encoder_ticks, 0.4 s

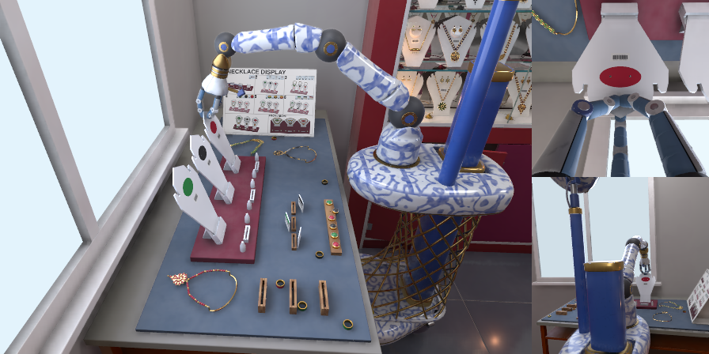R joints 5 46 2 51 0 64 -63, 733 -39 1113, 32 0 -95, 47 87 16, 4, tips 0 -7 145, 6 1 145, -15 9 150. Torso joints 585. Base. Camera 456 1103 1602, 5 -83 -55, -100 -6 -1
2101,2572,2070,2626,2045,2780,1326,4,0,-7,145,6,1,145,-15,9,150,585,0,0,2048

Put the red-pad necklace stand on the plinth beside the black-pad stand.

2101,2573,2071,2630,2045,2772,1326,0,0,2,141,-7,-4,137,8,-4,136,585,0,0,2048
